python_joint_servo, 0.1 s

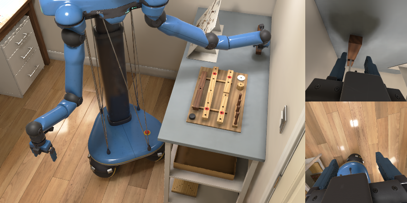R joints 45 12 101 0 -113 -7, 377 -513 745, 0 0 -100, -62 -79 0, 94. L joints 76 53 44 -37 -82 -110, 117 909 862, -53 37 -77, -57 -82 0, 46. Torso joints 559. Base. Camera 1509 -334 2229, -64 23 -73, 36 93 -1
right.servo_j([0.785, 0.215, 1.762, -0.001, -1.975, -0.122])
right.gripper.move(0.094)
left.servo_j([1.323, 0.921, 0.766, -0.649, -1.435, -1.926])
left.gripper.move(0.046)
torso.move(0.559)
base.move(0.000, 0.000, 0.000)

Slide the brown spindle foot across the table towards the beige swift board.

right.servo_j([0.785, 0.215, 1.761, -0.001, -1.974, -0.122])
left.servo_j([1.319, 0.961, 0.624, -0.660, -1.353, -1.863])
